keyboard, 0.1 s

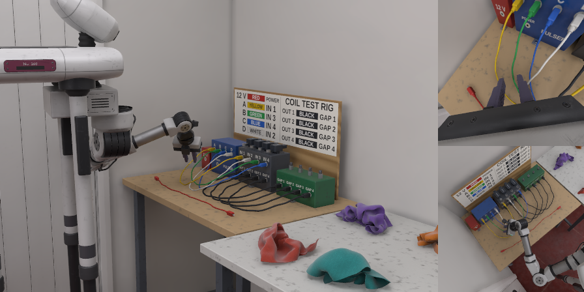R -119 515 2363, 11 79 60, 98 2 -20, 26. Base. Camera 617, 0 19 98, 100 0 0

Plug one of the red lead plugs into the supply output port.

> a18 f5 w1 q4
